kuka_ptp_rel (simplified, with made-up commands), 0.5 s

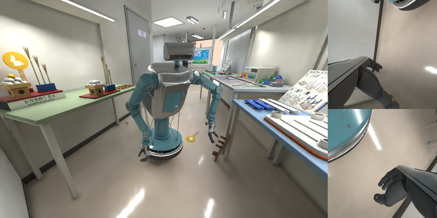R joints -21 10 -8 94 -32 -45 7, 153 -334 269, -40 -57 -72, 80 16 -57, 24, tips 15 27 124, 21 66 125, 4 66 126. L joints 67 60 -121 89 -91 -33 99, 444 312 344, 60 11 -79, -19 98 0, 96, tips 15 12 123, 21 -106 124, 4 -106 125. Torso joints 18. Base. Camera 927 -641 1036, -75 55 -37, 59 81 -1

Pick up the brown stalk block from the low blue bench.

R: GRIP(23.9)
SET_base({forward 9.6, left -11.1, turn_left 9.82})
